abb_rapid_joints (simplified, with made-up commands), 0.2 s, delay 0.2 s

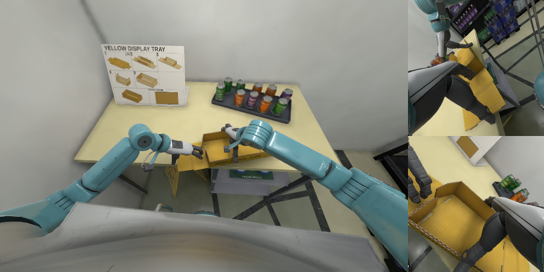R joints 43 30 -64 111 26 -77 51, 432 -71 892, -11 3 -99, 95 30 -10, 96, tips 15 -37 105, 21 131 107, 4 130 109. L joints 13 31 -29 118 54 -72 -32, 353 104 886, 2 -7 -100, -31 95 -7, 96, tips 15 12 123, 22 -107 124, 4 -106 125. Torso joints 374. Base. Camera 118 7 1418, 56 6 -83, 10 -99 0
T_ROB_R: MoveAbsJ [43.4,30.0,-64.4,110.9,26.1,-76.8,51.3], v10, fine, tool0;
T_ROB_R: g_MoveTo 96.0;
T_ROB_R: Set_thumb [15.1,-36.9,105.4];
T_ROB_R: Set_index [21.1,130.5,106.9];
T_ROB_R: Set_middle [4.1,130.2,108.6];
T_ROB_L: MoveAbsJ [12.8,31.2,-29.4,118.5,54.0,-71.6,-31.8], v10, fine, tool0;
T_ROB_L: g_MoveTo 96.0;
T_ROB_L: Set_thumb [15.2,12.2,123.0];
T_ROB_L: Set_index [21.7,-106.8,123.5];
T_ROB_L: Set_middle [4.3,-106.3,124.8];
Set_torso [373.6];
Set_base [0.0,0.0,0.0];

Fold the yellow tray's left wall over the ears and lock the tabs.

T_ROB_R: MoveAbsJ [42.8,30.2,-64.7,110.7,25.0,-76.0,51.5], v20, fine, tool0;
T_ROB_R: Set_thumb [15.5,-33.5,107.9];
T_ROB_R: Set_index [21.1,128.3,108.7];
T_ROB_R: Set_middle [4.0,130.3,108.7];
T_ROB_L: MoveAbsJ [-14.4,40.1,-16.0,123.0,69.8,-45.4,-50.3], v600, fine, tool0;
T_ROB_L: Set_thumb [15.6,12.3,123.1];
T_ROB_L: Set_index [21.9,-106.0,123.8];
T_ROB_L: Set_middle [3.8,-106.8,125.5];
Set_base [0.0,-0.1,0.0];
